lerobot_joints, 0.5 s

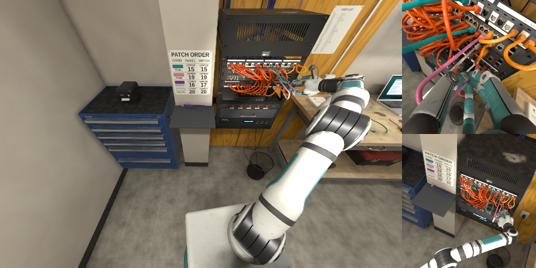R joints 53 42 57 65 68 33, 681 -470 1239, 85 27 -44, 2 -87 -49, 7, tips 0 -12 148, 12 -4 148, 6 8 149, -8 11 148, -14 -1 148. Torso joints 675. Base. Camera 21 172 1622, 68 -10 -73, -15 -99 0
{"j1.pos": 52.9, "j2.pos": 42.2, "j3.pos": 56.8, "j4.pos": 65.2, "j5.pos": 68.4, "j6.pos": 33.3, "grip.pos": 4, "thumb_x.pos": 0.0, "thumb_y.pos": -11.6, "thumb_z.pos": 148.4, "index_x.pos": 11.8, "index_y.pos": -4.0, "index_z.pos": 148.0, "middle_x.pos": 5.6, "middle_y.pos": 7.9, "middle_z.pos": 149.3, "ring_x.pos": -7.8, "ring_y.pos": 10.8, "ring_z.pos": 148.3, "little_x.pos": -13.6, "little_y.pos": -1.2, "little_z.pos": 148.5, "t1.pos": 675.4, "forward.pos": 0.0, "left.pos": 0.0, "turn_left.pos": 0.0}

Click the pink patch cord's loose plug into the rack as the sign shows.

{"j1.pos": 52.9, "j2.pos": 42.2, "j3.pos": 56.8, "j4.pos": 65.2, "j5.pos": 68.4, "j6.pos": 33.3, "grip.pos": 0, "thumb_x.pos": 0.0, "thumb_y.pos": -9.2, "thumb_z.pos": 146.2, "index_x.pos": 0.7, "index_y.pos": -0.5, "index_z.pos": 147.7, "middle_x.pos": 0.6, "middle_y.pos": 0.4, "middle_z.pos": 147.1, "ring_x.pos": -0.2, "ring_y.pos": 0.3, "ring_z.pos": 148.0, "little_x.pos": -9.4, "little_y.pos": -2.7, "little_z.pos": 146.2, "t1.pos": 675.4, "forward.pos": -0.1, "left.pos": 0.0, "turn_left.pos": 0.0}
